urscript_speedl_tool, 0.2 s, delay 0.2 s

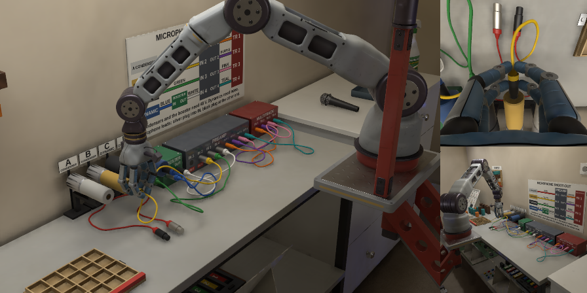R -222 756 1390, 1 100 -1, -62 0 -79, 1, tips 19 -9 147, 18 8 146, -18 14 146, -18 -15 146. Base. Camera 866, 0 41 91, 100 0 0

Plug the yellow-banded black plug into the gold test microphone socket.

speedl(in_tool([-0.039, 0.001, -0.003, 0.00, 0.00, 0.00]), a=5)
rq_move(255)
set_thumb([0.000, 0.000, 0.000])
set_index([0.000, 0.000, 0.000])
set_middle([0.000, 0.000, 0.000])
set_ring([0.000, 0.000, 0.000])
set_base([0.000, 0.000, 0.00])
